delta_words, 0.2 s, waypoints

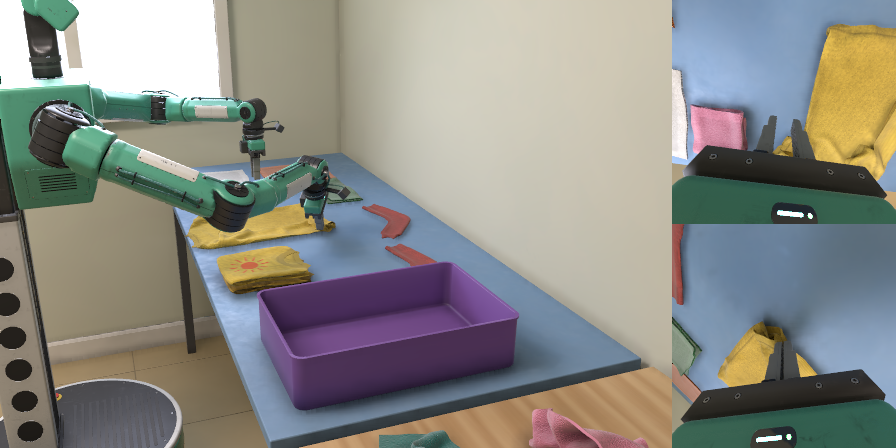R -59 710 1954, 8 91 40, -19 40 -89, 1. L -271 627 2205, 0 100 0, 33 0 -94, 22. Base. Camera 740, -1 34 94, 100 2 0

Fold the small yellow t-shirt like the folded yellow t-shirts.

R right 1 up 5 away 3 tipnear 2 tipleft 1 close 1 L right 0 B500500500
